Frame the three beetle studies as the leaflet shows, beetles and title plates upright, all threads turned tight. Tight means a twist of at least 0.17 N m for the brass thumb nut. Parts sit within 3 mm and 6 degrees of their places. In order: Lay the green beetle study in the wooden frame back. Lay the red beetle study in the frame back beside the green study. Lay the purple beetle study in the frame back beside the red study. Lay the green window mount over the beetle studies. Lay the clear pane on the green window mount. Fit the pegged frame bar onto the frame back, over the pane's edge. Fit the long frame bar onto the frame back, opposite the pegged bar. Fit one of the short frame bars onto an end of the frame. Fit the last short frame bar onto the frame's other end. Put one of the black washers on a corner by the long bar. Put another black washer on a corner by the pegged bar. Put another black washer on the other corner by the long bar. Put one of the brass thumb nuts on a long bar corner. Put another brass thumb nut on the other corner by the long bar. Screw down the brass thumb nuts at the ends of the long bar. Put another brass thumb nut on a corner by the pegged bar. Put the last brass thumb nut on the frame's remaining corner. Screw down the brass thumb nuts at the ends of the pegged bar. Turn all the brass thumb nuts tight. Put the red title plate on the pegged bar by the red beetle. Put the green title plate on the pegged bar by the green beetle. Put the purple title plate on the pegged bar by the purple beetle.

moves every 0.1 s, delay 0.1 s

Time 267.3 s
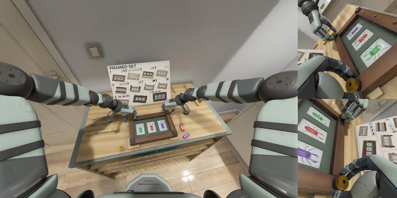C548 R530632343500600500404500526031t513518605i520561605m505561605r492534555e581538289 L470632331500600500409500460030t512482604i520439605m505439605r491466553e422530286 E500547

R500499499500445501500 L500500500501448500500
R500500499500447500500 L500499500501450500500r500500501e530488500
R501500498500450500500 L501498500501453500500e540491502
R500499498500462500500 L501498500501464500500
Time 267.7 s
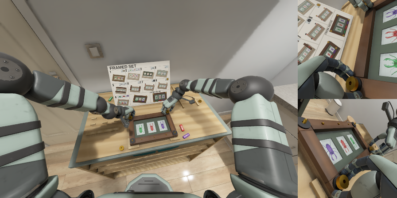C548 R530632343500600501413500451031t513518605i520561605m505561605r492534555e570547298 L470632331500600500459500409030t512482604i520439605m505439605r491466555e430524284 E500547

R500499498499481500500 L500499500501481500500
hold
hold
hold
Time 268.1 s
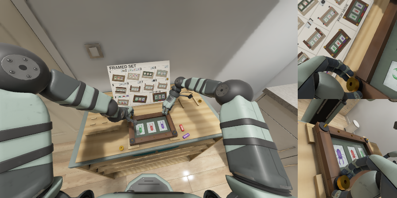C548 R530632343500600500429500430031t513518605i520561605m505561605r492534555e564553301 L470631331500600501483501401030t512482604i520439605m505439605r491466556e440522284 E500547

hold
R500499499
hold
R499499499 L500499499
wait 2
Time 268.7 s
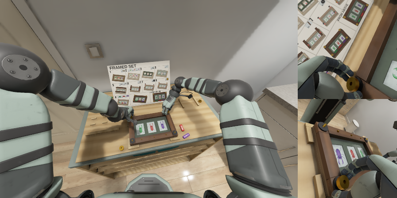C548 R529632343500600500428500430031t513518605i520561605m505561605r492534555e564553301 L470631331500600501483501402030t512482604i520439605m505439605r491466556e440522284 E500547

hold
R500499498t500504500i500496500m500497500 Lt500498500i500503500m500503500
R500499498501501500500t500505500i500494500m500495500 L500500499500501500500t500494500i500506500m500505500
R500499498501503500500t500505500 L499500499500503500500t500491500i500504500m500505500
R500499499500506500500t500505500i500494500m500495500 L499499499500505500500t500497500i500504500m500505500
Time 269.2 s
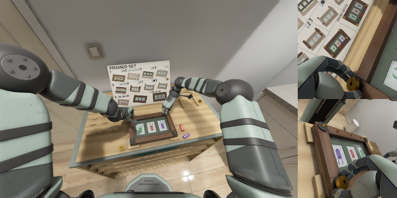C548 R529632343500600500427500431024t513521605i520557606m505558605r492534555e564552301 L470632332500600501482501402024t512479604i520443605m505443605r491466556e440522284 E500547

R500499499500511500500t500504500i500495500m500495500 L500499498500511500500i500504500m500505500
R500499499500518500500t500502500i500499500m500498500 L500499499500518500500t500499500i500501500m500502500
R500499499500533500500t500506498i499496498m500497498 L500500498499532500500t501490498i499504499m500504498r500500498e468509501
R499499499500546500500t501514496i498493498m500494497r500500498 L500500497499544500500t502483495i498507497m500507496
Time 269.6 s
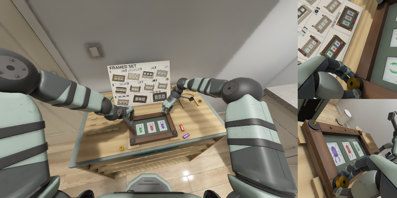C548 R529632343500600500415500448020t513523605i521555606m505556606r492534555e567550299 L470631332500600500462500408020t512477604i520444606m505445606r491466556e434523284 E500547

R500499498500553500500t502519493i498489496m499491496e532480481 L500500498500551499500t502482494i498509497m500509496r500500497
R500499498501554499500i498490497r500500497 L500499498500553499500t502482494i499511497m499510496
R500499499501554499500t503519494i498490497m499491497 L500499498500553499500t502483494r500500498
R500499499501554500500t503519494r500500498 L500499498500552500500r500500498
